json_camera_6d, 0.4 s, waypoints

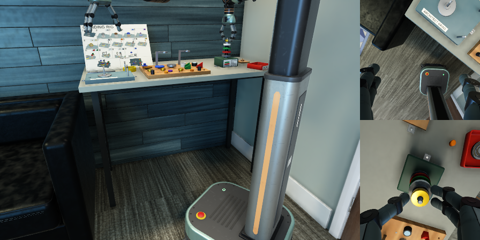R 307 -525 1479, 2 92 39, 67 28 -69, 34, tips 0 -26 145, 12 25 147, -12 25 147. L -310 -375 933, 1 92 39, 62 -31 72, 126, tips 0 75 145, 12 -74 147, -12 -74 147. Base. Camera 1124, -1 -92 -39
{"right": {"position": [0.307, -0.525, 1.479], "rotation": [0.741, -0.274, 0.613, 0.671, 0.282, -0.686], "gripper": 0.034, "thumb": [0.000, -0.026, 0.145], "index": [0.012, 0.025, 0.147], "middle": [-0.012, 0.025, 0.147]}, "left": {"position": [-0.310, -0.375, 0.933], "rotation": [-0.788, -0.235, 0.569, 0.615, -0.315, 0.723], "gripper": 0.126, "thumb": [0.000, 0.075, 0.145], "index": [0.012, -0.074, 0.147], "middle": [-0.012, -0.074, 0.147]}, "base": [0.000, 0.000, 0.000]}

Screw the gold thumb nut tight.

{"right": {"position": [0.307, -0.525, 1.478], "rotation": [-0.062, -0.392, 0.918, 0.998, -0.039, 0.051], "gripper": 0.035, "thumb": [0.000, -0.026, 0.145], "index": [0.012, 0.025, 0.147], "middle": [-0.012, 0.025, 0.147]}, "left": {"position": [-0.310, -0.375, 0.933], "rotation": [-0.788, -0.236, 0.569, 0.615, -0.316, 0.722], "gripper": 0.126, "thumb": [0.000, 0.075, 0.145], "index": [0.012, -0.074, 0.147], "middle": [-0.012, -0.074, 0.147]}, "base": [-0.001, 0.000, 0.000]}
